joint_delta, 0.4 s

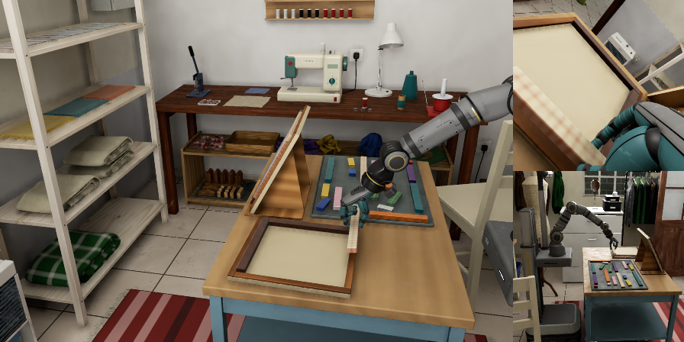R joints -9 23 -4 105 -6 23 13, 524 47 68, -11 1 -99, 99 -4 -11, 10, tips 13 24 104, 14 55 105, 6 37 53. Torso joints 468. Base. Camera 536 1145 702, 21 -89 -40, -98 -21 -3

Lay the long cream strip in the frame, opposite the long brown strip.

R379595474378449552645490t501512496i501488497m500500500 B500500500
